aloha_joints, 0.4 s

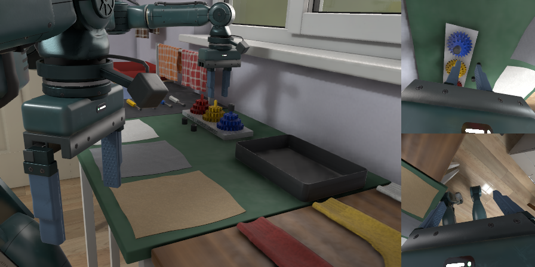R joints 89 39 -81 127 -86 97 -92, 334 -113 130, 0 0 -100, 0 -100 0, 110. L joints 66 93 -62 95 92 -93 -48, 353 550 118, 0 0 -100, -77 -64 0, 33. Torso joints 265. Base. Camera 530 -422 327, -21 92 -32, 97 23 3
[1.145, 1.629, -1.089, 1.655, 1.600, -1.629, -0.842, 0.30, 1.555, 0.683, -1.417, 2.213, -1.494, 1.693, -1.608, 1.00, 0.265, 0.000, 0.000, 0.000]

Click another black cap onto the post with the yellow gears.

[1.074, 1.838, -1.211, 1.845, 1.664, -1.430, -0.848, 0.30, 1.555, 0.682, -1.418, 2.211, -1.494, 1.693, -1.609, 1.00, 0.265, 0.000, 0.000, 0.000]
